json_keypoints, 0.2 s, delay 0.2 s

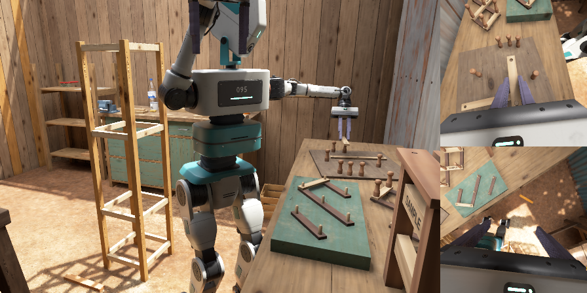R 405 -241 544, 0 0 -100, 0 -100 0, 128. L 133 645 132, 41 -39 -82, -68 -73 1, 25. Base. Camera 1126 -659 515, -83 48 -27, 50 87 -1
{"right": {"points": [405.2, -241.3, 663.7, 405.2, -167.4, 543.6, 405.2, -315.4, 543.7]}, "left": {"points": [83.1, 692.7, 230.0, 117.5, 629.1, 131.7, 148.0, 661.8, 131.4]}, "base": [0.0, 0.0, 0.000]}

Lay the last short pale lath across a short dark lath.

{"right": {"points": [405.3, -241.4, 663.6, 405.3, -167.4, 543.6, 405.3, -315.4, 543.6]}, "left": {"points": [207.3, 692.4, 229.6, 246.5, 634.8, 131.4, 261.3, 648.3, 131.4]}, "base": [-0.2, 0.0, 0.000]}
